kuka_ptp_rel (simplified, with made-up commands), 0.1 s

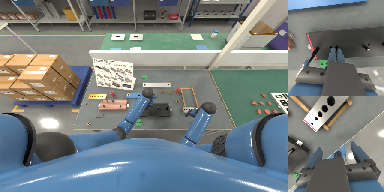R joints 35 -9 121 0 -112 0, 318 -382 99, 0 0 -100, -57 -82 0, 94. L joints -35 12 93 0 -105 19, 429 -26 76, -1 0 -100, -26 -97 0, 8. Torso joints 759. Base. Head 0 60. Camera 97 0 848, 50 0 -87, 0 -100 0

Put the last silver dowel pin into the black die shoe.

L: PTP_REL {A1 -0.05, A2 -0.02, A3 -0.35, A4 0.00, A5 0.38, A6 0.05}
L: GRIP(0.2)
